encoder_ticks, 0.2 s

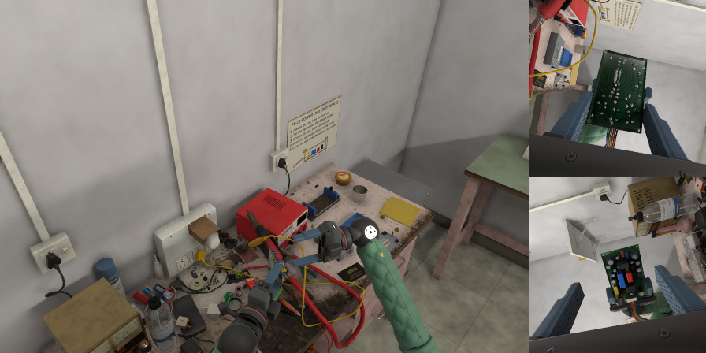R joints 21 6 0 115 -95 79 48, 729 -82 311, 23 97 -2, -2 -1 -100, 86. L joints 32 41 -41 127 52 -26 -88, 690 14 302, 53 -85 -3, -1 -4 100, 61. Torso joints 686. Base. Camera 160 386 1095, 68 -43 -59, -54 -84 0
2288,2121,2051,3355,972,2945,2590,86,2407,2512,1577,3495,2636,1756,1052,61,686,0,0,2048

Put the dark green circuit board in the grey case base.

2284,2118,2051,3355,981,2945,2576,86,2398,2501,1586,3492,2637,1775,1060,53,686,0,0,2048
